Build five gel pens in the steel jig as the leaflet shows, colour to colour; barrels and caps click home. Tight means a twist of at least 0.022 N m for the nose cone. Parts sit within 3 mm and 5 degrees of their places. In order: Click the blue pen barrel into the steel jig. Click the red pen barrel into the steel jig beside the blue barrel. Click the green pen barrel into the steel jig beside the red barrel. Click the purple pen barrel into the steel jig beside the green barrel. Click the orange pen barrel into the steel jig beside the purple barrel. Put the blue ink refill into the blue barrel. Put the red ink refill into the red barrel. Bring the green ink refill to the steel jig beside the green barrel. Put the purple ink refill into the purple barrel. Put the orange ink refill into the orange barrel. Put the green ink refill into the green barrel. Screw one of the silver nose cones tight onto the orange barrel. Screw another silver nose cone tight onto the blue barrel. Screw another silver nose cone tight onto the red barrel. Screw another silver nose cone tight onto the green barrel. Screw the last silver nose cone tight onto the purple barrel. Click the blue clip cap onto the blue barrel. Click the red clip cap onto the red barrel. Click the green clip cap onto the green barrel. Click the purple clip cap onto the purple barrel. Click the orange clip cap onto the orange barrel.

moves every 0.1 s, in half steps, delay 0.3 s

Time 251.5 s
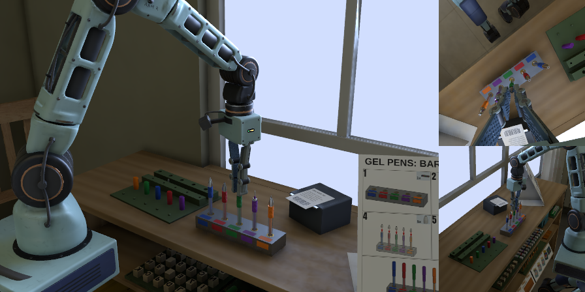C520 R510626525500600500448500585010e452509479

R501500499500540500500
R500500500500570500500
R500500500500596500500
R500500500500612500500
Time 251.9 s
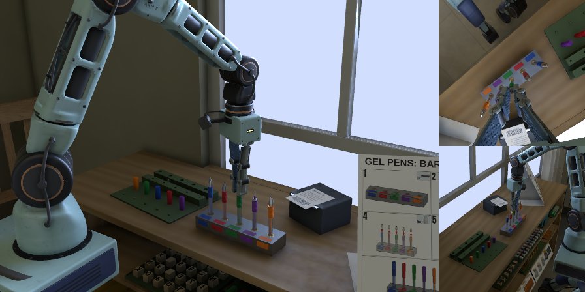C520 R510627525500600501455500589010e452509479

R500500500500616500500
R500502500500616500500
R500502500500616500500
R500502500500616500500
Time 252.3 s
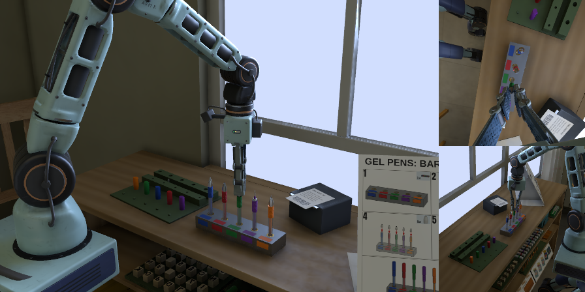C520 R510627525500600500527499596010e450509481

R500502500500616500500
R501502501500616500500
R501502501500616500500
R500502500500602500500
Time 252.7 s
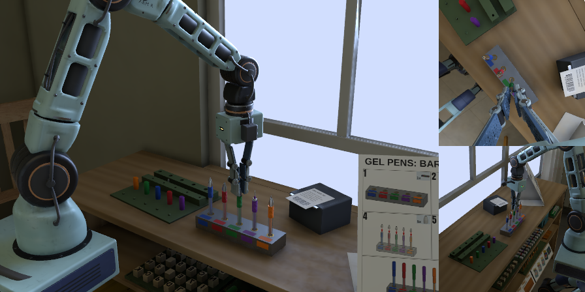C520 R510627525500600500591500542010e449509484

R500502500501572499500
R500502500501548499500
R500502500500540500500
R500502500500538500500
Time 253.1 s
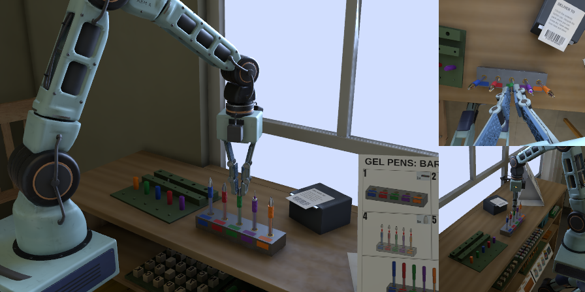C520 R510627525500600500594500465010e447509487

R500502500500538500500
R500502500500554500500
R501502501500582500500
R500502500500606500500
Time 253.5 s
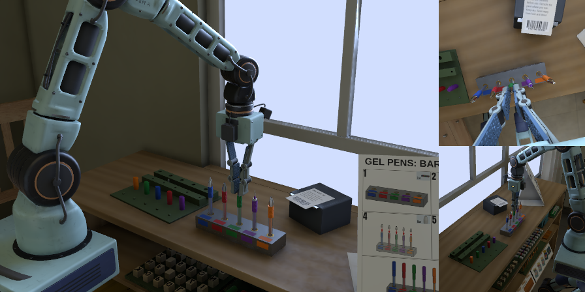C520 R510627525500600500579500439010e446509488

R500502500500614500500
R500502500500618500500
R500502500500616500500
R500502500501618499500
